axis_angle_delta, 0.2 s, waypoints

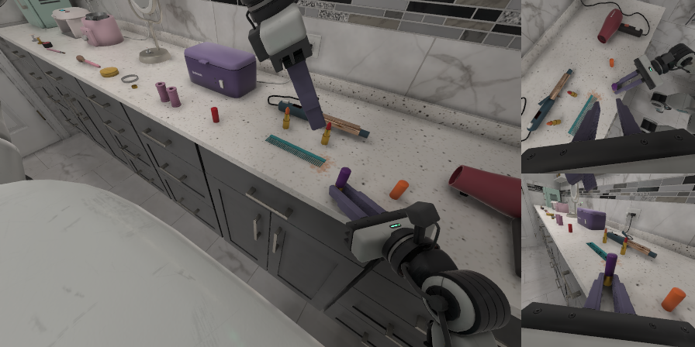R 477 75 18, 60 72 -36, 77 -64 0, 20. L 457 163 191, 26 -37 -89, -82 -57 0, 38. Camera 134 46 396, 55 40 -74, 59 -81 0

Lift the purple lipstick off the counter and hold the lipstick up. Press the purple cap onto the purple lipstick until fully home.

right position: 0.0 0.0 -0.2; rotation: -0.06 -0.99 -0.14 0.3; gripper: 0.0
left position: -0.7 2.7 0.4; rotation: 0.99 0.12 0.05 0.5
